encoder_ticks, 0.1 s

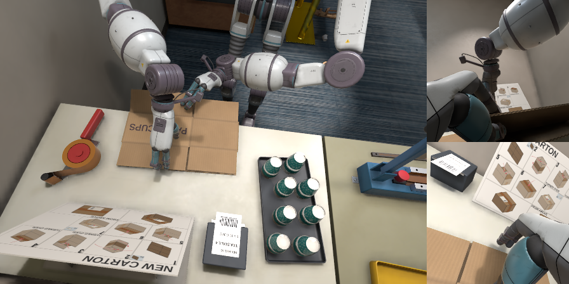R joints 69 38 -71 95 36 -68 56, 754 -124 66, -7 0 -100, 100 4 -7, 97, tips 21 6 155, 30 120 157, 6 126 155. L joints 61 21 -110 103 -58 -87 132, 551 -153 54, 78 -43 -46, -57 -17 -80, 0, tips 22 -45 152, 28 -63 152, 5 -66 153. Torso joints 535. Base. Camera 1032 104 784, -44 -12 -89, -33 95 3
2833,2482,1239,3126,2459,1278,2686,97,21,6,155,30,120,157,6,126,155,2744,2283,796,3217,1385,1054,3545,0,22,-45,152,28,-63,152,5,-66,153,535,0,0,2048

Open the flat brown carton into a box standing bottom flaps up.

2831,2483,1239,3127,2458,1278,2687,64,22,28,155,29,104,159,6,118,156,2740,2281,794,3211,1378,1052,3547,0,24,-70,142,28,-48,146,6,-59,150,535,0,0,2048
